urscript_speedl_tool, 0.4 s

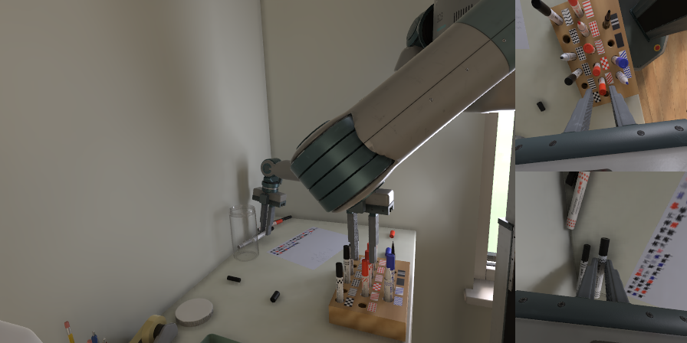R -7 490 1171, -17 98 -1, 80 13 -58, 15. L 229 376 703, 1 100 -1, 80 -1 -60, 33. Base. Camera 530, -2 21 98, 100 8 0

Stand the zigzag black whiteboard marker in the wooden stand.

speedl(in_tool([-0.101, 0.111, -0.119, 0.42, -0.57, -1.25]), a=5) # right
rq_move(236) # right
speedl(in_tool([-0.001, -0.080, -0.037, -0.48, 0.07, -0.92]), a=5) # left
rq_move(190) # left
set_base([0.000, 0.000, 0.000])
